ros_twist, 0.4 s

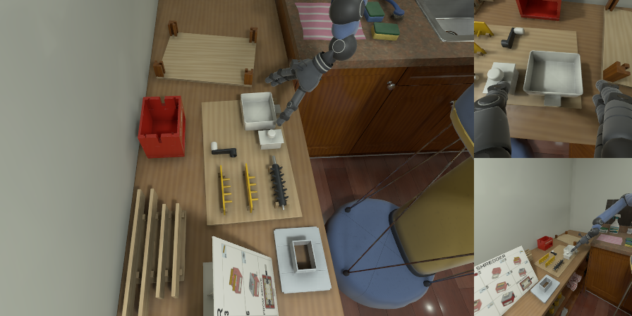R 571 -395 93, 62 -1 -79, -2 -100 0, 152, tips 0 -92 177, 15 91 178, -15 91 178. Base. Camera 802 262 843, -8 -50 -86, -99 12 2

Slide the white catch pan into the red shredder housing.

twist: {linear: {x: 0.015, y: -0.003, z: -0.039}, angular: {x: 0.00, y: 0.00, z: -0.02}}
gripper: {position: 0.150}
thumb: {thumb_x: 0.000, thumb_y: 0.013, thumb_z: -0.001}
index: {index_x: 0.000, index_y: -0.012, index_z: 0.000}
middle: {middle_x: 0.000, middle_y: -0.012, middle_z: 0.000}
cmd_vel: {linear: {x: 0.000, y: 0.000}, angular: {z: 0.000}}
